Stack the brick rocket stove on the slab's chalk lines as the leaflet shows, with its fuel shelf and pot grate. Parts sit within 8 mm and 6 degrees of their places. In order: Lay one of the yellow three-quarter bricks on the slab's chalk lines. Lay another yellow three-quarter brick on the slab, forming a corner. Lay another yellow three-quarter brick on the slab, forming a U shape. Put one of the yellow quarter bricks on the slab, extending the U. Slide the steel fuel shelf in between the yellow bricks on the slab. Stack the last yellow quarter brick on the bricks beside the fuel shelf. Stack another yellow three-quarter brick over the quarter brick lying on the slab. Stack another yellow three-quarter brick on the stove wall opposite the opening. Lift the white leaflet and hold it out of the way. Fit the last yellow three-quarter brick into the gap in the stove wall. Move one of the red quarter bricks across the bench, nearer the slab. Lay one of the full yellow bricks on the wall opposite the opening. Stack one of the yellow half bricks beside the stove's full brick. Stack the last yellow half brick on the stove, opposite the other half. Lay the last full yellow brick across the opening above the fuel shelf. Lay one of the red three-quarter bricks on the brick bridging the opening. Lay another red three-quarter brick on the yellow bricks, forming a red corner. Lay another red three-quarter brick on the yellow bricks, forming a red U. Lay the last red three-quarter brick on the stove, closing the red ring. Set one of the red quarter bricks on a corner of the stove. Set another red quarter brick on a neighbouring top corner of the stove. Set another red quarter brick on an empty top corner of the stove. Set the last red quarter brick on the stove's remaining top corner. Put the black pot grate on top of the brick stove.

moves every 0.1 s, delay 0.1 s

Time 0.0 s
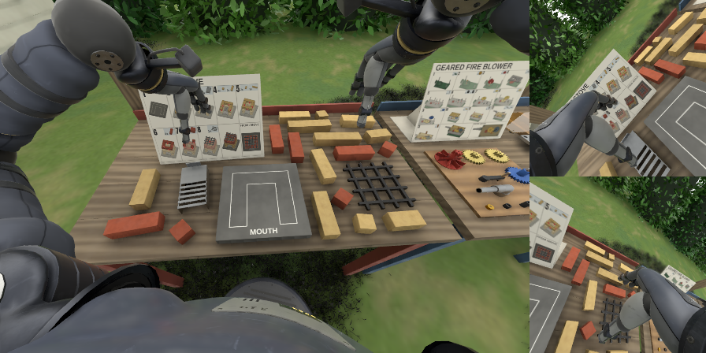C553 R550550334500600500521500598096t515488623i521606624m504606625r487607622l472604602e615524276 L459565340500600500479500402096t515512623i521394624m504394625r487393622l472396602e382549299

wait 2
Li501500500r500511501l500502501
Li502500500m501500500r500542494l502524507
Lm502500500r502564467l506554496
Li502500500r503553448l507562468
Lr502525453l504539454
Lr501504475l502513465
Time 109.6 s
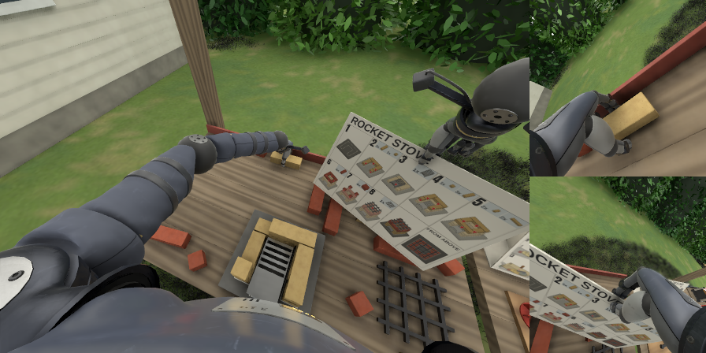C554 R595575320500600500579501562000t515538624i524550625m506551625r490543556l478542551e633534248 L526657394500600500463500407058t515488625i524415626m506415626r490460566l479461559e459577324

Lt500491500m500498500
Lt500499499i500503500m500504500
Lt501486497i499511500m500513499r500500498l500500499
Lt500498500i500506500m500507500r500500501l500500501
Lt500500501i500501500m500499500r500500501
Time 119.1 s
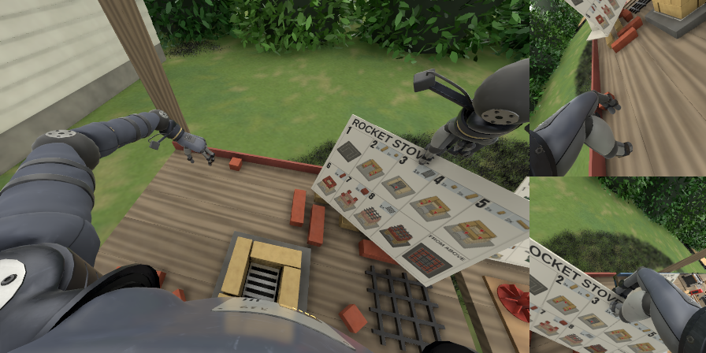C554 R596575320500600499579501562000t515538624i524551625m506551625r490543556l478542551e634535248 L431644379500600500400500508066t515494624i524413626m506413625r490460566l479461559e399565313

B500500446
B500500457
L498501500 B500500473
R498500504 B500500489
R496499503 L496501500
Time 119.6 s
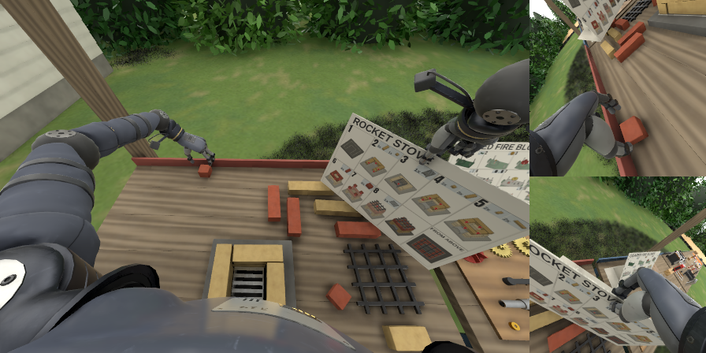C553 R596575320499600500579500562000t516538624i524551625m506551624r490543556l478542551e633535248 L431643379499600500400499508066t515494624i524413626m506413625r490460566l479461559e399565314

Rt502521491i496488495m500493496
L499499499
hold
hold
Rt501520491i497490496
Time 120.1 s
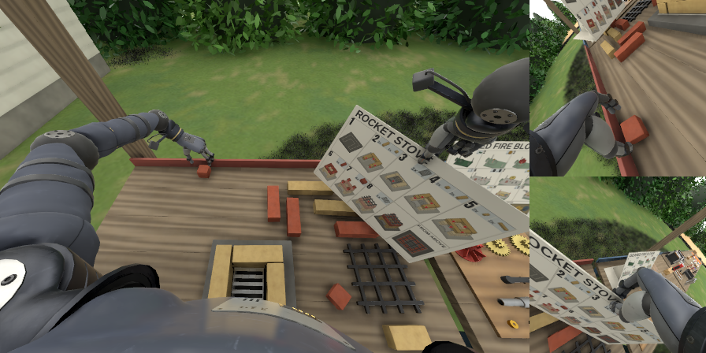C553 R595575320500600500579500562000t516539624i524551625m507552625r490543556l478542551e634535249 L431644379500600500400499508066t515494624i524413626m506413625r490460566l479461559e399565314

hold
hold
hold
hold
hold
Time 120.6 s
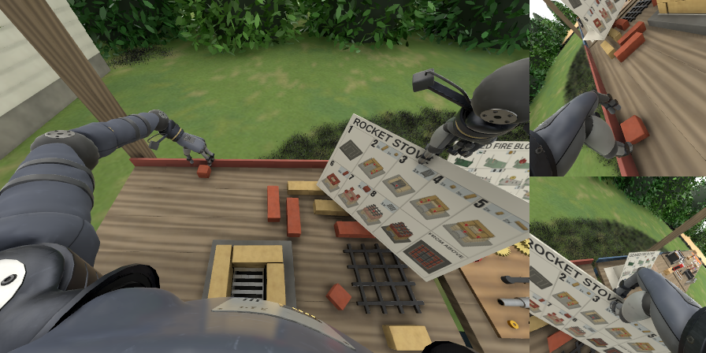C553 R595575320500600500579500562000t516539623i523552626m507552625r490543556l478542551e634535249 L431644379500600500400500508066t515494624i524413626m506413625r490460566l479461559e399565313

hold
hold
hold
hold
L498501498
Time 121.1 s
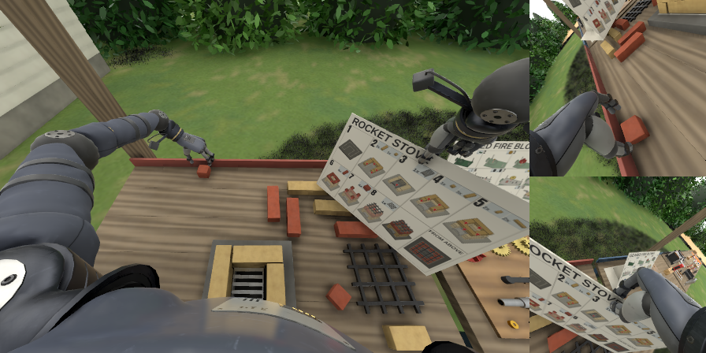C554 R595575320500600500579500562000t515539623i523552626m507552625r490543556l478542551e634535249 L431644379499600500400499508066t515494624i524413626m506413625r490460566l479461559e399565313

L497503497500499500500
L497507497
L499511499
L500515500
L501519500
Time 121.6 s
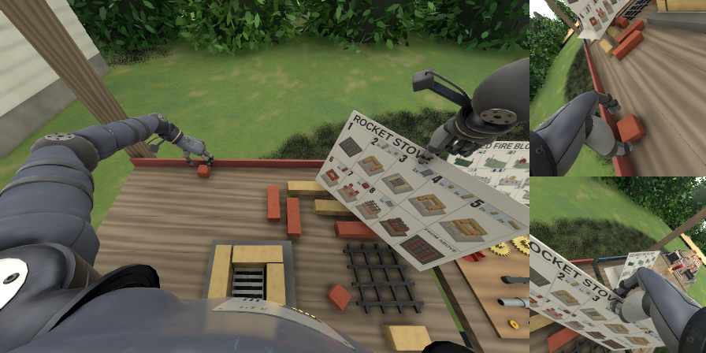C553 R595575320500600500579500562000t515539623i523552626m507552625r490543556l478542551e634535249 L430647378499600500400499507066t515494624i524413626m506413625r490460566l479461559e399566313

L500519500
L500518500t500495500i500502500m500504500
L499514499t500487500i500510500m500512500
L500510499m500512500
L500506500t500489500i500511500m500512500
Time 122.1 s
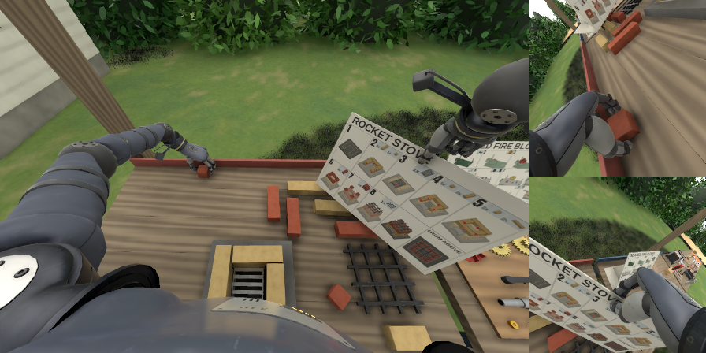C554 R595575320500600500579500562000t515539623i523552626m507552625r490543556l478542551e634535248 L430657378500600500400500507058t515489624i524416626m506417625r490460566l479461559e404573314

L500503500t500499500i500504500m500501500
Lt501486497i499507498m500506498r500500499l500500499
Lt503468491i499513497m499514495r500500497l501500497
Lt504457484i498520495m499520493
Lr500500497
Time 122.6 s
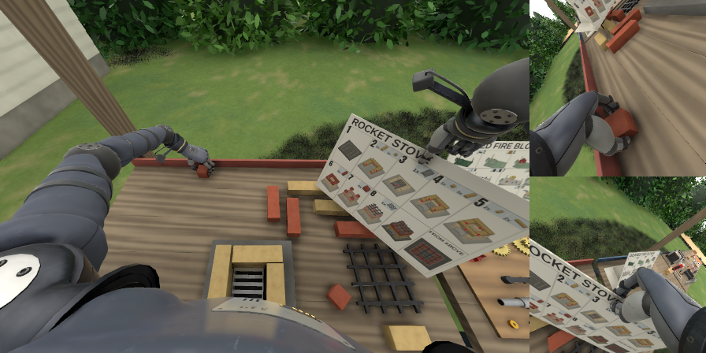C553 R595575320500600500579500562000t515539623i523552626m507552625r490543556l478542551e634535249 L430658378500600500400500507044t515482624i523424625m507424625r490460566l478461559e405574314

Lt504457483i498524494m499523492r500500497l501500497
hold
L500499500r500500497
L500493500r500500497l500500498
L499485500
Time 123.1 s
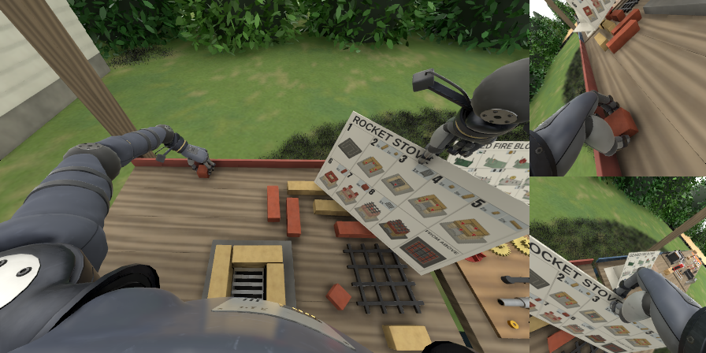C554 R595575320500600500579500562000t515539623i523552626m507552625r490543556l478542551e634535249 L430658378499600500400499507041t515480624i524424625m506424625r490460561l479461554e405574314

L500473496
L499463489i498523494r500499498l500499499
L498460476
L497464463e459471469
Rt500519492i498490496m498491496 L496475449t503457483m500523492r499499499l500499499e458475459
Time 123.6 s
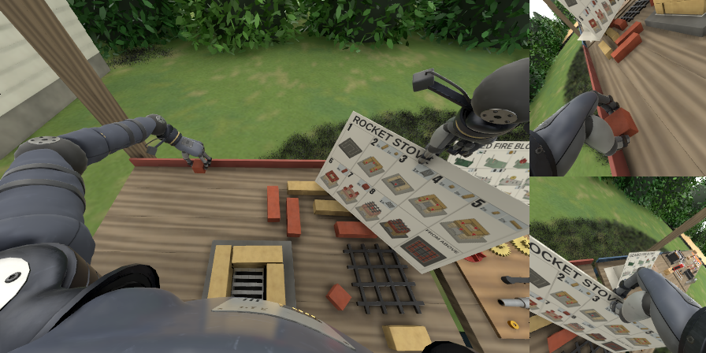C554 R595575320500600500579501562000t515539623i523552626m507552625r490543556l478542551e634535248 L429643373499600500400499507041t515481624i523424625m506424625r490459558l479460552e392564307

L496484438e460484452
L496491433e464488447
L496495431t504458483r500499499l500499499e470489447
L496499430
L496502431
